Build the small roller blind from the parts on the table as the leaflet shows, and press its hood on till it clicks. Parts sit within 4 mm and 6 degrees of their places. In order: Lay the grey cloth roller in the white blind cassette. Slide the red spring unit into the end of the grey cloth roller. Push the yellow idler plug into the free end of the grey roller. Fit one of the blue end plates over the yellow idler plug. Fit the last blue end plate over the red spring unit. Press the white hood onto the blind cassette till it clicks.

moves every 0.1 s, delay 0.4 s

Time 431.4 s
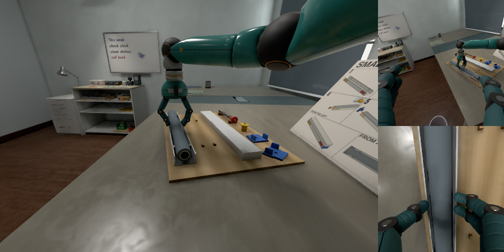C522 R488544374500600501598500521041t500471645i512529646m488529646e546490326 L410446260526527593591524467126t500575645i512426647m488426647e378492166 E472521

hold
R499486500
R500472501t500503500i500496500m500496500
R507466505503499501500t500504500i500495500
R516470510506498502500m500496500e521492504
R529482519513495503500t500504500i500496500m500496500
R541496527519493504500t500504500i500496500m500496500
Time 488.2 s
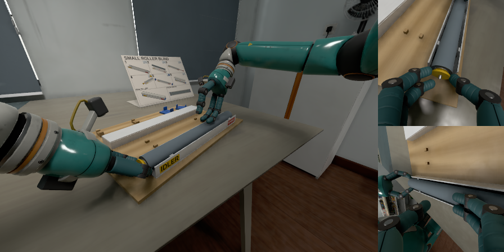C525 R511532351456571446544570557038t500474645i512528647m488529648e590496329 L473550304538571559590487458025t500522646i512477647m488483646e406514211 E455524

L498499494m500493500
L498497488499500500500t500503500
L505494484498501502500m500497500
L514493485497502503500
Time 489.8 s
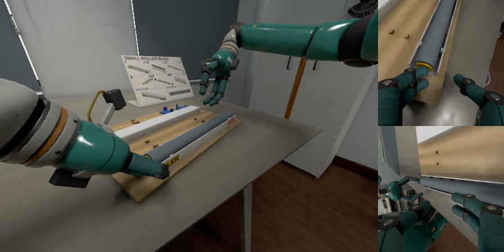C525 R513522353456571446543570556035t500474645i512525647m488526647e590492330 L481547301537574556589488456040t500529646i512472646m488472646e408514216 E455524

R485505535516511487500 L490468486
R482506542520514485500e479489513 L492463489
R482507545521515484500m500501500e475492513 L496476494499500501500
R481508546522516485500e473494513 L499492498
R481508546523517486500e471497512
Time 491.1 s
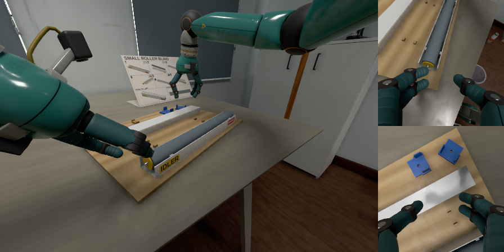C525 R495530399492596528591496542059t500461645i512537646m488538647e562486342 L477532295537575555589488457040t500529646i512472646m488472646e402506214 E455524

R495522512507503498500e484506497
R500516504e496502499
hold
hold
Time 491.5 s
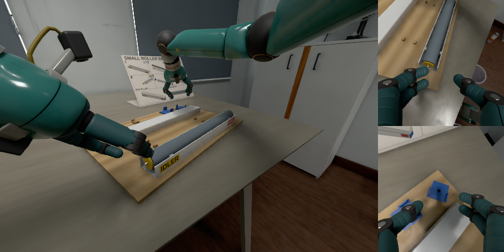C525 R487535421514577562595473512059t500461645i512537646m488538647e540491342 L477532295537575555589488457040t500529646i512472646m488472646e402506214 E455524

hold
R502499503500506500500
R505499506500512500500e482492499
R504509506e484496498
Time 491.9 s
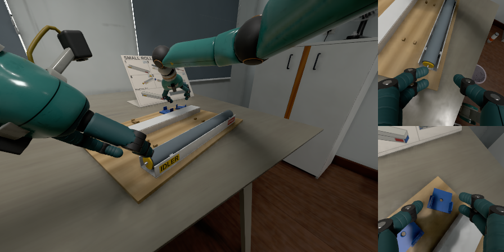C525 R486540423515575565595472510059t500461645i512537646m488538647e538491341 L477532295537575555589488457040t500529646i512472646m488472646e402505214 E455524

R503519505500503500500
R502521503
R501516502
R500508501
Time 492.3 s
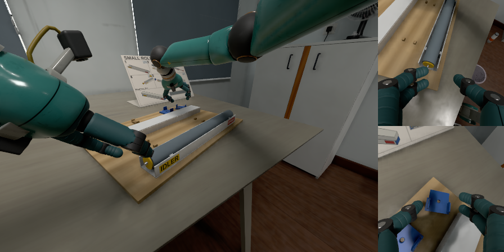C525 R488541425522575563596472500059t500461645i512537646m488538647e533489341 L477532295537575555589488457040t500529646i512472646m488472646e402505214 E455524

hold
hold
Rt500504500i500496500m500496500
Rt500512500i500488500m500488500
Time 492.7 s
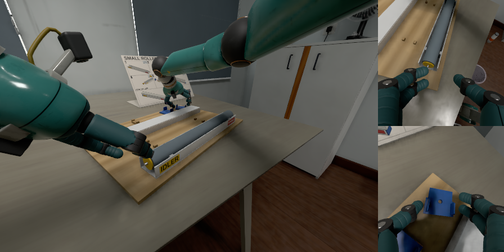C525 R489548426522575562596472499059t500462645i512537646m488538647e530492339 L477532295537575555589488457040t500529646i512472646m488472646e402506214 E455524

Rm500488500
Rt500501500i500499500m500498500
R500500500t500503499i500499500m500496499
Rt500508498i500497499m500493498
Rt500510498i500494499m500492498
Rt500511498i500493499m500489498
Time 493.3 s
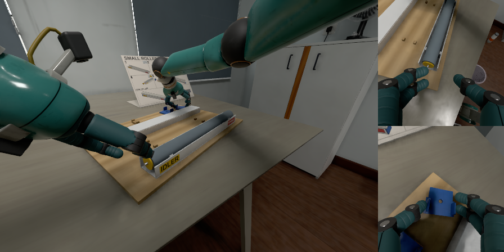C525 R489548426522575562596472499043t500469646i512528646m488531647e530492339 L477532295537575555589488457040t500529646i512472646m488472646e402506214 E455524

Rm500488498
Rt500510498i500496499m500487498
Ri500497499m500486497
Rt500510498m500485497
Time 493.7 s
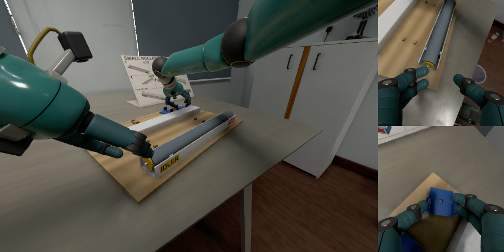C525 R489548426522575562596472499040t500471645i512524646m488532647e530492339 L477532295537575555589488457040t500529646i512472646m488472646e402506214 E455524

hold
R500498500 L498500500500500498500t500504500i500496500m500495500
R500488500 L488497498499497491500t500512500i500488500m500488500
R499477499500500501500 L476495496497493483500
R497470492499498503500 L467494495495492475500
R494470482498496506500 L460493494493491470500
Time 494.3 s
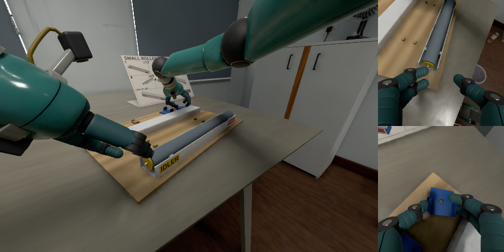C525 R489548426522575562596472499037t500472645i512520645m488532647e530492339 L477532295537575555589488457040t500529646i512472646m488472646e402506214 E455524

R490478467496493511500e541489507 L457491494492491468500
R486486455493491516500 L457491495490492468500
R484490449492489518500 L457491495489494469500
R482491447492489518500 L457491494488496469500
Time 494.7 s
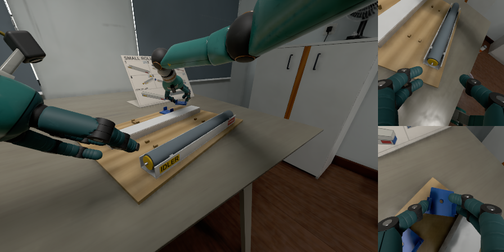C525 R488538423519576562597475502037t500472645i512520645m488532647e538488342 L466530293552564556585460467063t500541646i512461646m488461646e396508196 E455524

R482492446492489518500 L458492494486498468500
R482492446492489518500 L459492494485500468500
R482492447491488518500 L459492495484502470500
R482492447491488519500 L459492495484503471500
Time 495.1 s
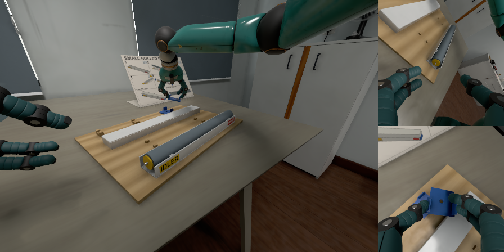C525 R481532403492583556598498517037t500472645i512520645m488532647e557485343 L447525290571543556559421485064t500541646i512460646m488460646e396512184 E455524

R482492447491489519500 L464492496486504475500
R482493447491489518500 L472495497488504481500
R482492448491488518500 L485497498493503490500
R482493448491488518500 L495499499498501497500
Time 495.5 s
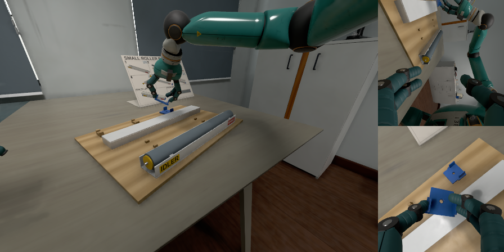C525 R474528382465583544592523531037t500472645i512520645m488532647e568484341 L431522287584520550522402503064t500541646i512460646m488460646e398514186 E455524

R482493447492488518500 L500500500
R481493447492488518500
R481493448491489518500
R481493448491489518500
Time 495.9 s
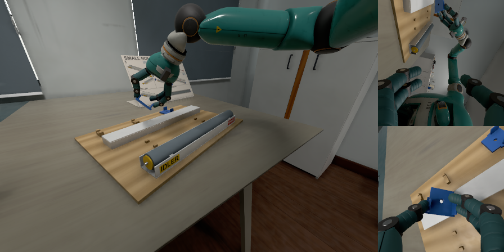C525 R465525358437574525576551540037t500472645i512520645m488532647e577486338 L419519285590502544493402519064t500541646i512460646m488460646e398513192 E455524

R482493447491488518500e498527491
R482494447492488518500e494527491
R481494448492488517500e489529490
R481494449492488517500e485528490
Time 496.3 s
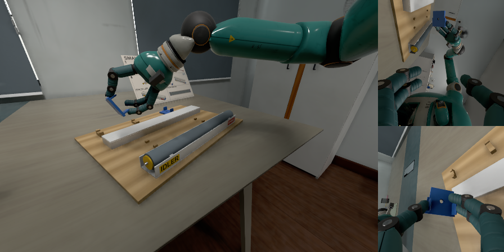C525 R457522334417556504552573544037t500472645i512520645m488532647e580494335 L419519285590502544493402519064t500541646i512460646m488460646e398513192 E455524

R483495455492490515500e484522493
R487496464494492512500e485514497
R493497480497495506500e491505500
R498499493499498502500
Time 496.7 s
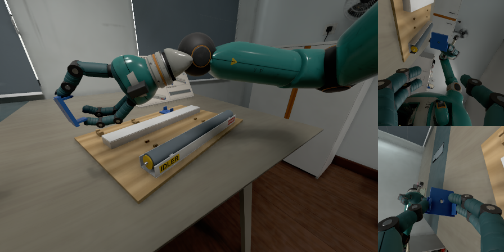C525 R449518310407532482522589540037t500472645i512520645m488532647e578507330 L419519285590502544493402519064t500541646i512460646m488460646e398513192 E455524

R500500500
hold
L502500501
L510500504
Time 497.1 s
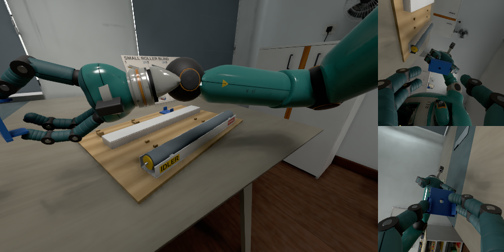C525 R443516294406513468502594533037t500472645i512520645m488532647e572514328 L419519285590502544493402519064t500541646i512460646m488460646e398513192 E455524

L519499507499500500500
L522499509499499500500
L519499508
L515500507
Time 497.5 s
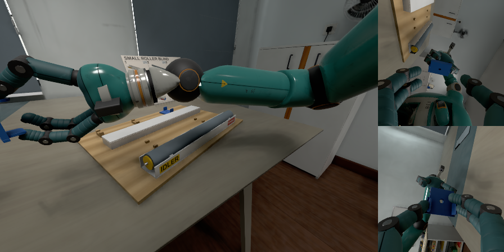C525 R443516295406513468502594533037t500472645i512520645m488532647e572514328 L420519286590502544493402519064t500541646i512460646m488460646e399513193 E455524

L512500506
L508500503
hold
L500500500
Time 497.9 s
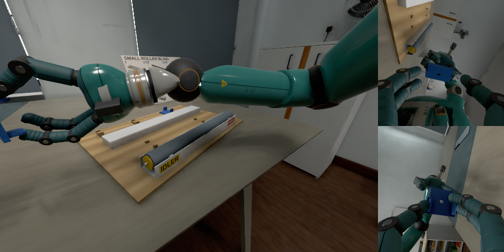C525 R443516295406513468502594533037t500472645i512520645m488532647e572514328 L428519289589502545493402520064t500541646i512460646m488460646e400515193 E455524

Lt500496500i500504500m500504500
Lt500488500i500512500m500512500
Lt500488500
Lt500488500i500512500m500512500
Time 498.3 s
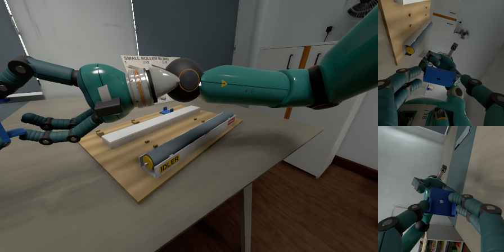C525 R443516295406513468502594533037t500472645i512520645m488532647e572514328 L431519291589503545493402520064t500541646i512460646m488460646e400516193 E455524

Lt500499499i500501500m500501500
Lt500497498i500503499m500501499
Lt500492497i500507498m500502499
Li500508498m500504499
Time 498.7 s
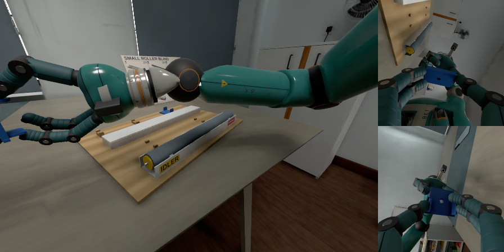C525 R443516295406513468502594533037t500472645i512520645m488532647e572514328 L431519291589503545493402520044t500531646i512469646m488470646e400516193 E455524

Lt500490498i500511498m500506499
hold
Li500512498
Li500513498m500502500
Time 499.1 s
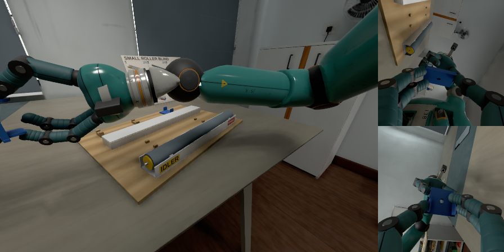C525 R443516295406513468502594533037t500472645i512520645m488532647e572514328 L431519291589503545493402520040t500529644i512468646m488474645e400516193 E455524

Lm500502500
Lt500491498
hold
Rt500507498m500488498
Rt500502499m500496499 Lt500494499i500511498m500498500
Rt500499500i500501500m500501500 Lt500497500i500509499m500496501
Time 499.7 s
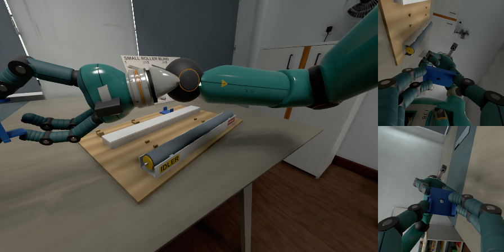C525 R443516295406513468502594533037t500472645i512520645m488532647e572514328 L431519291589503545493402520036t500528645i512469647m488480645e400516193 E455524

Rt500498500i500502500m500502500
Rt500497500i500504500m500503500 Lt500495500
Rt500496500i500505500m500504500 Lt500493499i500509498m500501500
Rt500492500i500513501m500507500 Lt500495499i500507498m500499500
Ri500512502m500503500
Ri500510501m500500499
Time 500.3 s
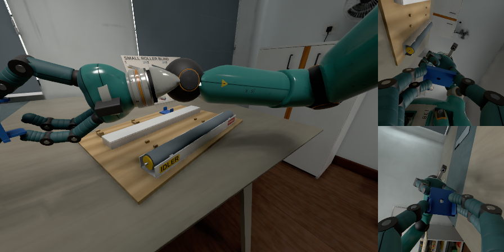C525 R443516295406513468502594533040t500470645i512521645m488534647e572514328 L431519291589503545493402520039t500529645i512469647m488477645e400516193 E455524

Ri500505501
R502500500
R510499503m500499500
R520497507i500501500 L501500500501500502500
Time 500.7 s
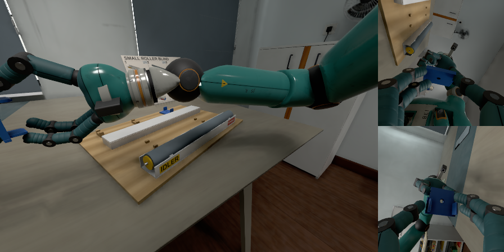C525 R443516295406513468502594533056t500463645i512533646m488539647e572514328 L431519291589503545493402520039t500529646i512469647m488476646e400516193 E455524

R527496512504500500500 L509503502507498508500
R529496517508501499500 L519508503514496516500
R524496525517503497500 L527512504520495524500
R517498530525504496500 L531514504524495529500
